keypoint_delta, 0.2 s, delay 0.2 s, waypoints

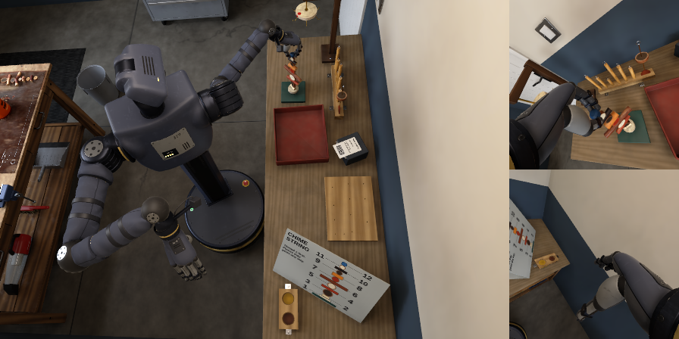R -304 1061 172, 0 100 0, 43 0 -90, 96, tips 15 -12 123, 21 106 124, 4 106 125, -13 107 122, -28 104 102. L 23 1330 1128, -1 100 0, -95 -1 -31, 14, tips 16 -32 124, 23 -60 125, 6 -62 125, -10 -41 57, -22 -41 52. Camera 2424, -11 92 38, 99 12 0

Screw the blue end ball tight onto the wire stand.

R501500500502500502499500500 L500500502513501513490500487t499487496i499504499m500505498r499499500l501500500
